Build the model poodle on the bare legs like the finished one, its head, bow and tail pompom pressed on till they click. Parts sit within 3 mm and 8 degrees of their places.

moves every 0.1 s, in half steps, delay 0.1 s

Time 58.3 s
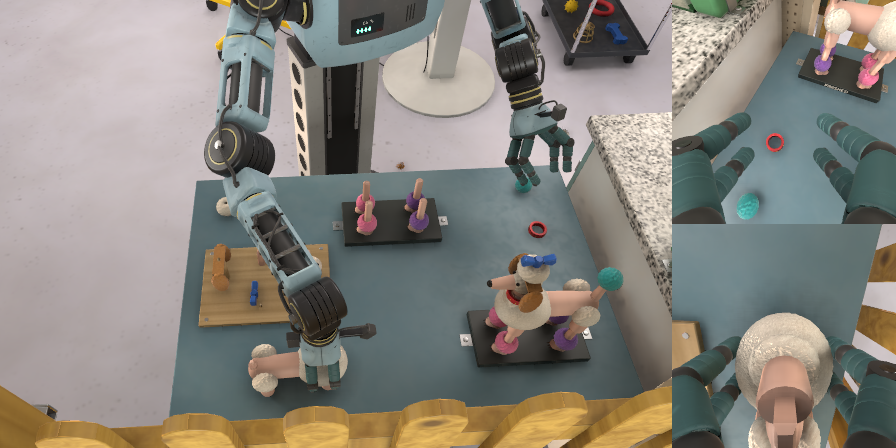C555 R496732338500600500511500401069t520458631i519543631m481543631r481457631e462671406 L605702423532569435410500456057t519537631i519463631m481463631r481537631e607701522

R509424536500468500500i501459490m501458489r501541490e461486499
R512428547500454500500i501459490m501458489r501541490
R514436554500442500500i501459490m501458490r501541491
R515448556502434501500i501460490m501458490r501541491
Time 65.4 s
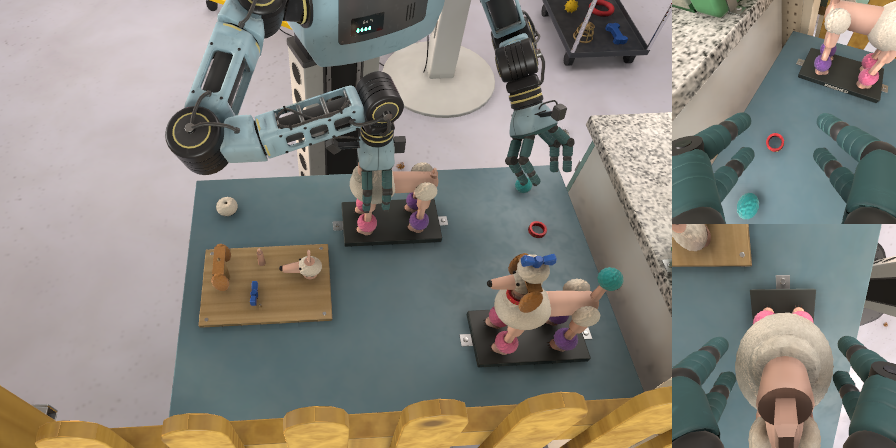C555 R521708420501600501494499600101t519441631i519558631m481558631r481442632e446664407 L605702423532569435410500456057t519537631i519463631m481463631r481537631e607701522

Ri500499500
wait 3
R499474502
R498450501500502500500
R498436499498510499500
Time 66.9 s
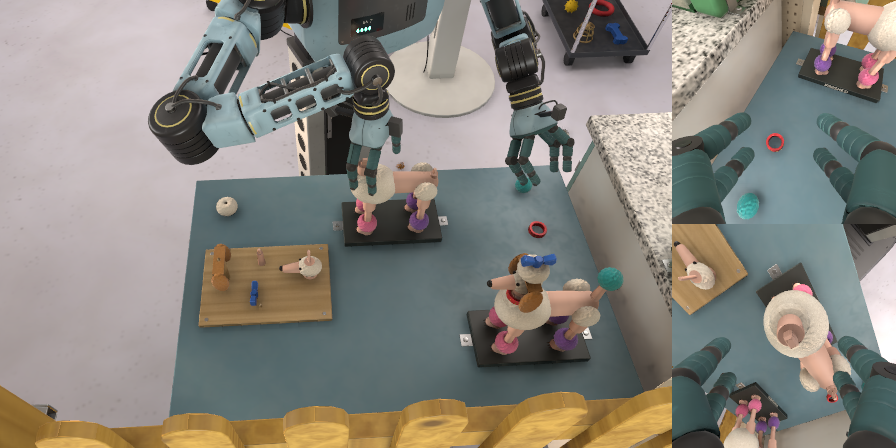C555 R521690415511599494550500586090t519448631i519554631m481554631r481447631e442655405 L605702423532569435410500456057t519537631i519463631m481463631r481537631e607701522

R491494458505590476500t500505500i500494500m500494500r500505500
R489502457507590475500t500501500i500499500m500499500r500502500
R487506457508588473500t500510500i500487500m500487500r500516500
R487510459510588472500t500501500i500498500m500498500r500502500
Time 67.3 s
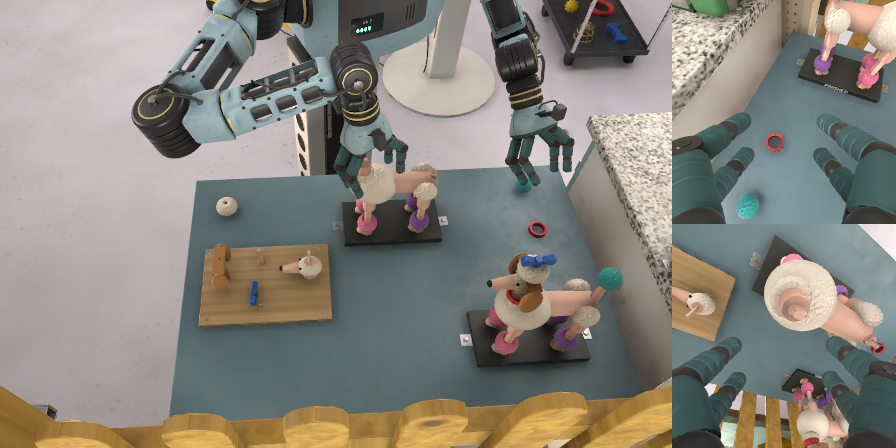C555 R519688408520597488586488549073t519455631i519545631m481545631r481455631e435654409 L605702423532569435410500456057t519537631i519463631m481463631r481537631e607701522

R486510461511586470500t500511499i500484499m500483499r500515499
R486512461513586468500t500497500i500504500m500504500r500495500
R486514463516586467500
R486516463519584464500m500508500
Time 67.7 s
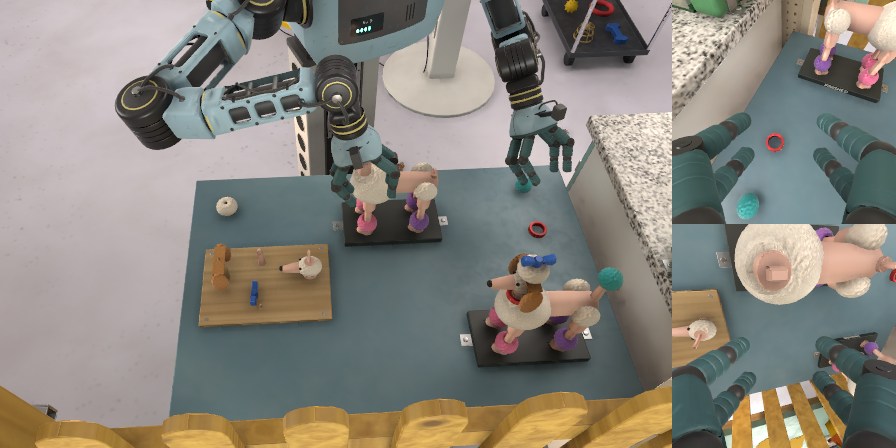C555 R518690402527595482596473507058t519462631i519536631m481536631r481465631e427654413 L605702423532569435410500456057t519537631i519463631m481463631r481537631e607701522

R485518467521584464500
R485518467521582462500r500498500
R484518468524582461500
R484518468526580460500
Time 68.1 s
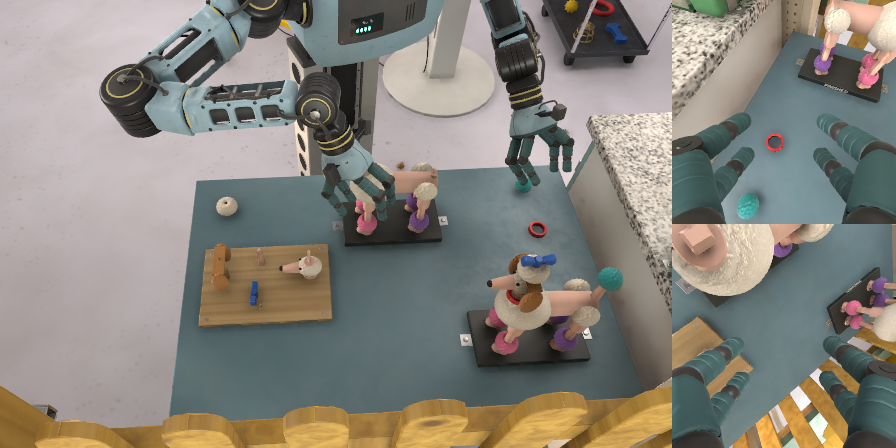C555 R515693394537590476576456453070t519457631i519543631m481543631r481458631e420653419 L605702423532569435410500456057t519537631i519463631m481463631r481537631e607701522

R483516470527578458500
R483516472528578458500
R483518472531576457500
R482518474533574455500
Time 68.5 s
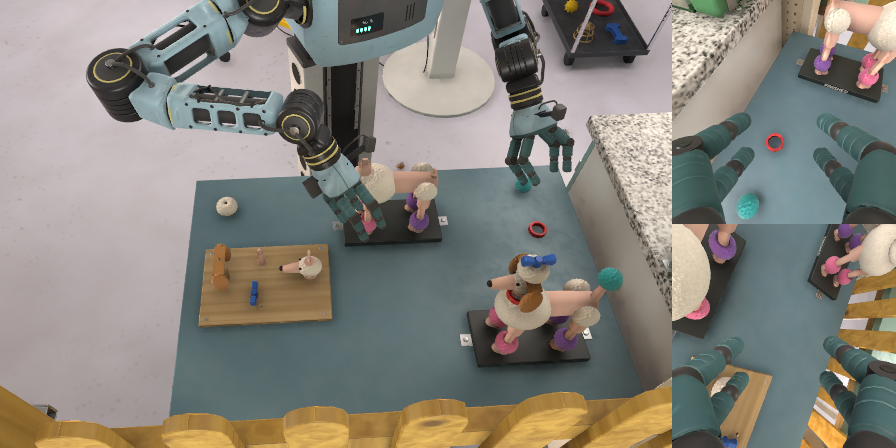C555 R513696389545584470535452419070t519457631i519543631m481543631r481458631e414650425 L605702423532569435410500456057t519537631i519463631m481463631r481537631e607701522

R482518474534574454500
R482516476536572452500
R482516474536570452500
R481516472536564454500
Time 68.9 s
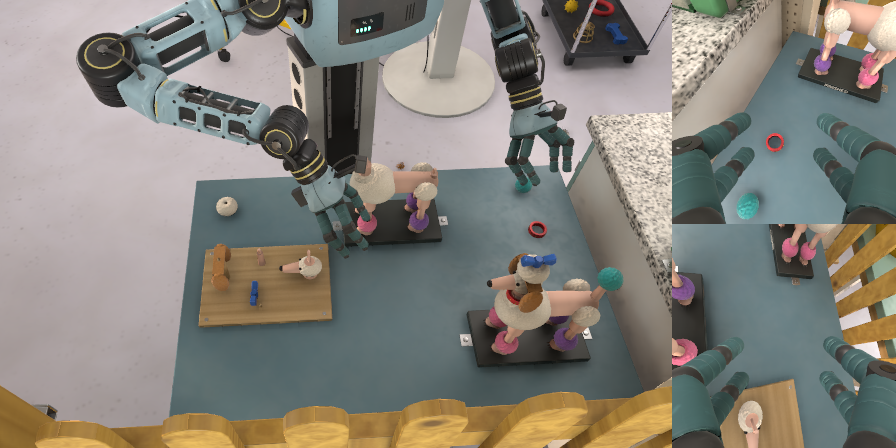C555 R510699384553577465485468407070t519457631i519543631m481543631r481458631e410646430 L604702423532569435410500456057t519537631i519463631m481463631r481537631e607701522

R481516472535556458500
R480512467526542466500
R483506464517528478500
R487502473510516488500
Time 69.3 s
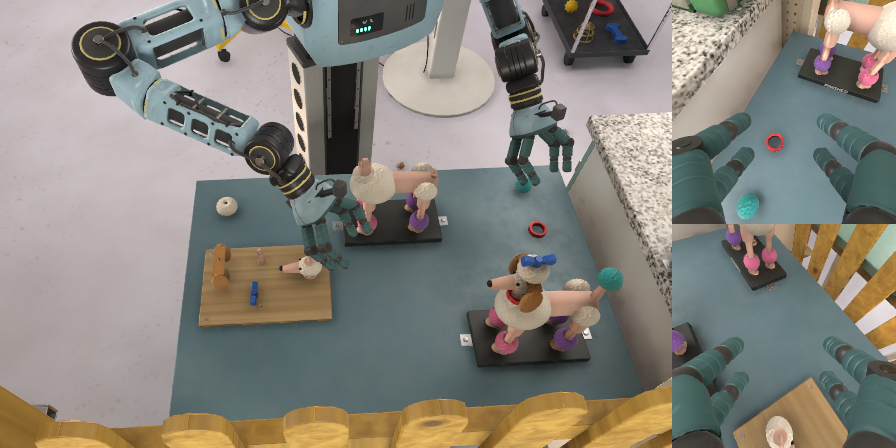C555 R507702378559571461450494414070t519457631i519543631m481543631r481458631e409643432 L604702423532569435410500456057t519537631i519463631m481463631r481537631e607701522

R494500486
hold
L501500504
hold
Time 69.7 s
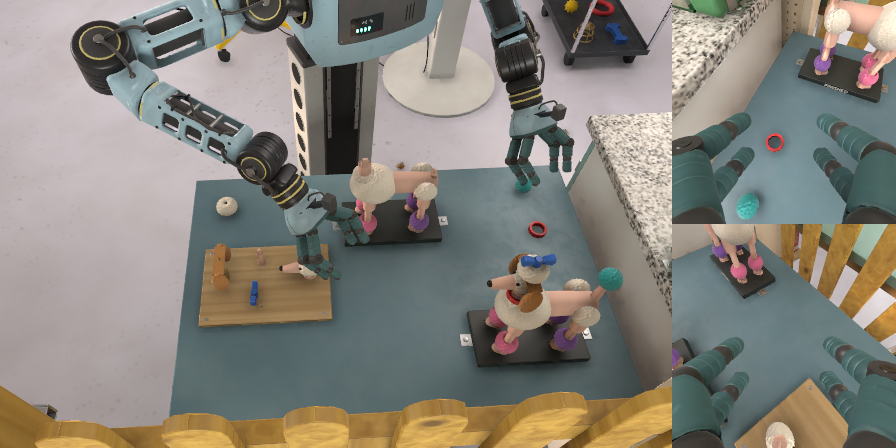C555 R506702375560570460444501417070t519457631i519543631m481543631r481458631e409643432 L604702423532569435410500456057t519537631i519463631m481463631r481537631e607701522

hold
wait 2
R501498504
hold
hold
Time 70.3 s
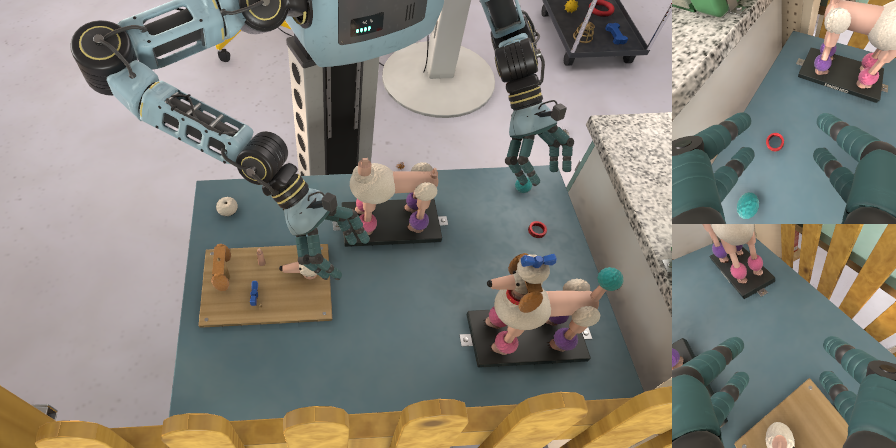C555 R506702375560570460444501417070t519457631i519543631m481543631r481458631e409643432 L605702423532569435410500456057t519537631i519463631m481463631r481537631e607701523

hold
R501498502 L499498502
R501488502e501492498 L499488502e503488497
R501472502e501476498 L499472502e503472497
R499454502e500458500 L501454502e503458497
R499442502e499450502 L501442502e500450494
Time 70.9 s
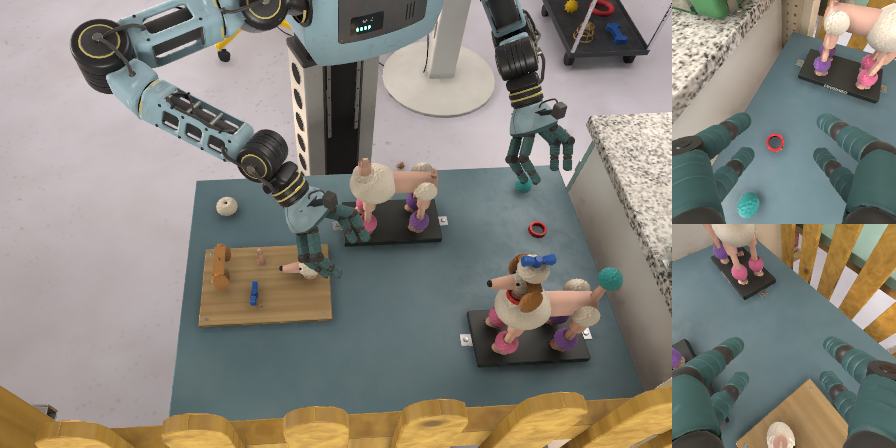C555 R506700375560570460444500417070t519457631i519543631m481543631r481458631e409641432 L604700423532569435410500456057t519537631i519463631m481463631r481537631e608699522

R499438502e499446502 L501438502e500448492
R501442502e500448500 L501444502e499448496
R501458502e501454496 L501460502e499448504
L501478502e498466506
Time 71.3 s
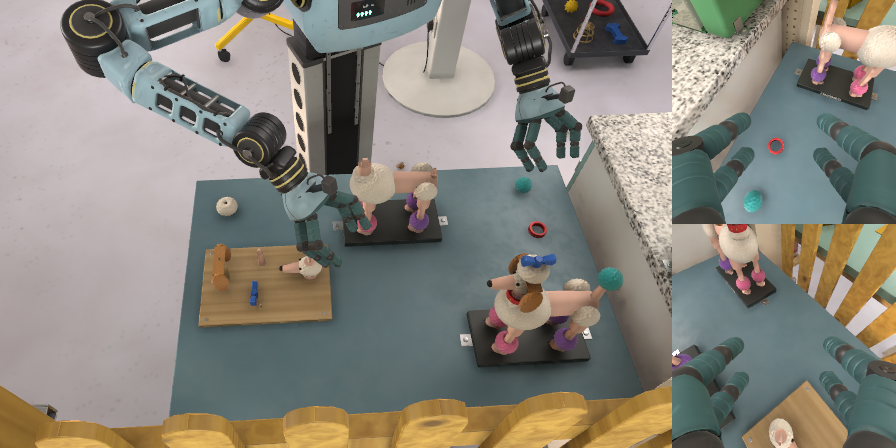C555 R506691375560570460444500417070t519457631i519543631m481543631r481458631e408632433 L605691423532569435410500457057t519537631i519463631m481463631r481537631e608691521

Le499482504
hold
hold
L499498502
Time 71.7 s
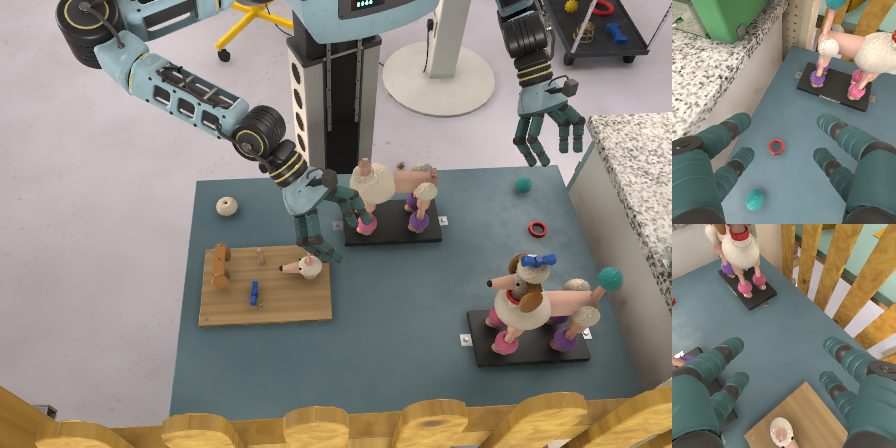C555 R506688375560570460444501417070t519457631i519543631m481543631r481458631e409629432 L605688423532569435410500456057t519537631i519463631m481463631r481537631e608687523

B498498493
B495494480
L497496503500500500500 B491489464
B488485450
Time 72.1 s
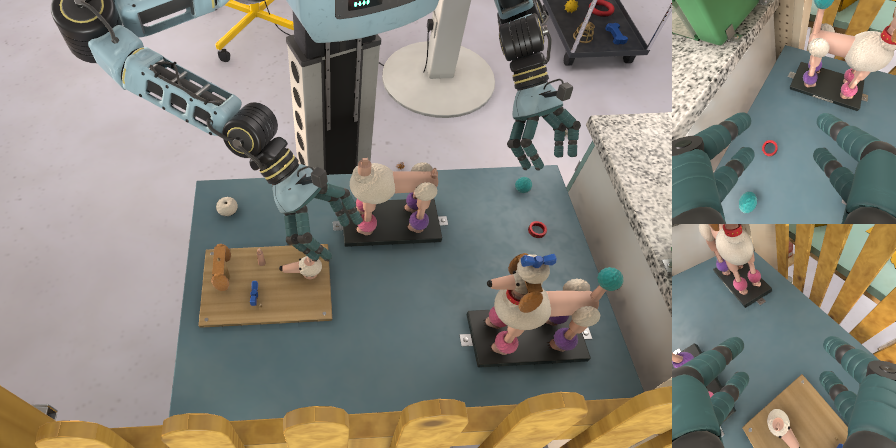C555 R499688376558570458440500420070t519457631i519543631m481543631r481458631e405629435 L600688420529569434408500460057t519537631i519463631m481463631r481537631e607687520

B485483440
L496498501 B483481434
B483481432
B484482435
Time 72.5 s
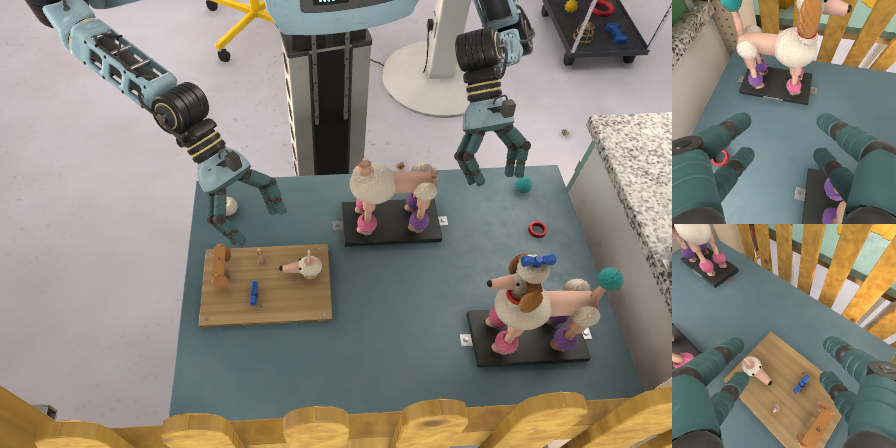C555 R464688384549570448427501432070t519457631i519543631m481543631r481458631e385629458 L571688408516569430402500478057t519537631i519463631m481463631r481537631e598687507

B486484443
B488486454
B492491468
L504500502 B496496484
